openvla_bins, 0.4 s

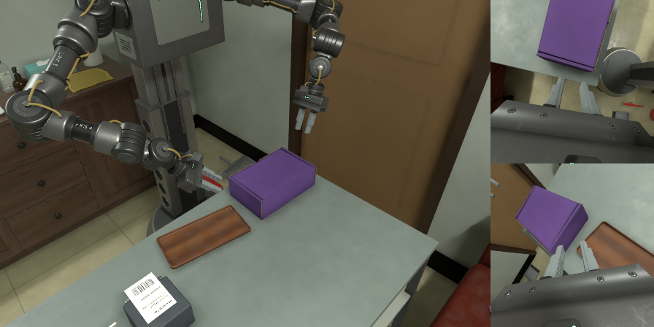R -85 60 1069, 72 41 56, 0 80 -60, 31. L 199 -122 1235, -20 92 34, -69 -38 61, 30. Base. Camera 1609, -5 -79 -61

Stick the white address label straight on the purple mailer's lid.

102 148 107 158 176 139 71 128 128 128 128 128 128 70 128 128 128
